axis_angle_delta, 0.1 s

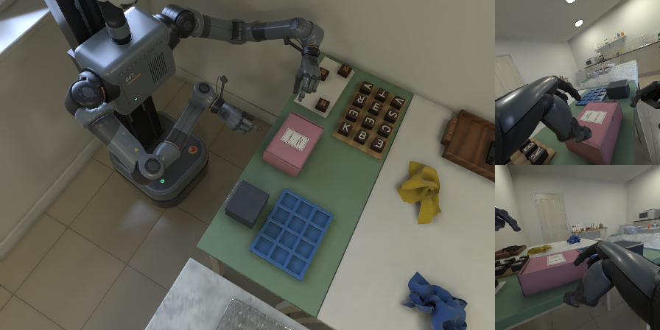R 487 152 72, 63 50 -59, 76 -53 36, 39, tips 17 9 124, 27 84 125, 6 44 75, -13 40 67. L 572 307 170, 17 -59 -79, -67 52 -53, 38, tips 17 -9 124, 27 -84 125, 6 -44 75, -13 -41 67. Base. Camera 847 -447 1197, -22 36 -91, 79 61 5

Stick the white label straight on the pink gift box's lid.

right position: -0.3 -0.9 0.7; rotation: -0.40 -0.05 -0.92 0.2; gripper: 3.9; thumb: 0.0 0.0 0.0; index: 0.0 0.1 0.0; middle: 0.0 0.0 -0.1; ring: 0.0 0.0 0.0
left position: 0.0 0.0 0.0; gripper: 3.8; thumb: 0.0 0.0 0.0; index: 0.0 0.0 0.0; middle: 0.0 0.0 0.0; ring: 0.0 0.0 -0.1
base: 0.0 0.0 0.0
